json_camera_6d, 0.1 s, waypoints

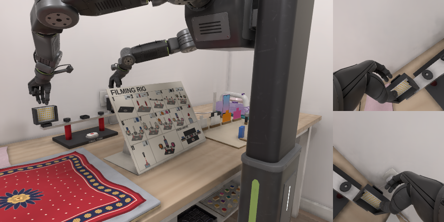R -263 -99 1141, -1 97 25, -72 -18 67, 30, tips 12 18 104, 19 61 105, 5 61 105, -9 34 53, -18 33 49. L -487 -38 880, -4 98 19, 79 15 -60, 30, tips 12 -18 104, 20 -61 105, 5 -60 105, -8 -34 54, -18 -33 49. Base. Camera 356, 1 -98 -22
{"right": {"position": [-0.263, -0.099, 1.141], "rotation": [-0.694, 0.172, -0.699, -0.720, -0.176, 0.671], "gripper": 0.030, "thumb": [0.012, 0.018, 0.104], "index": [0.019, 0.061, 0.105], "middle": [0.005, 0.061, 0.105], "ring": [-0.009, 0.034, 0.053], "little": [-0.018, 0.033, 0.049]}, "left": {"position": [-0.487, -0.038, 0.880], "rotation": [0.615, -0.132, 0.777, 0.788, 0.147, -0.598], "gripper": 0.030, "thumb": [0.012, -0.018, 0.104], "index": [0.020, -0.061, 0.105], "middle": [0.005, -0.060, 0.105], "ring": [-0.008, -0.034, 0.054], "little": [-0.018, -0.033, 0.049]}, "base": [0.000, 0.000, 0.000]}

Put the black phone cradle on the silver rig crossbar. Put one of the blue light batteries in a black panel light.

{"right": {"position": [-0.211, -0.121, 1.165], "rotation": [-0.693, 0.171, -0.700, -0.721, -0.171, 0.672], "gripper": 0.031, "thumb": [0.012, 0.017, 0.104], "index": [0.019, 0.061, 0.105], "middle": [0.005, 0.060, 0.105], "ring": [-0.009, 0.034, 0.055], "little": [-0.017, 0.032, 0.050]}, "left": {"position": [-0.452, -0.048, 0.844], "rotation": [0.622, -0.135, 0.772, 0.783, 0.147, -0.605], "gripper": 0.030, "thumb": [0.012, -0.018, 0.104], "index": [0.020, -0.061, 0.105], "middle": [0.005, -0.060, 0.105], "ring": [-0.008, -0.034, 0.055], "little": [-0.018, -0.034, 0.048]}, "base": [0.001, 0.001, 0.000]}
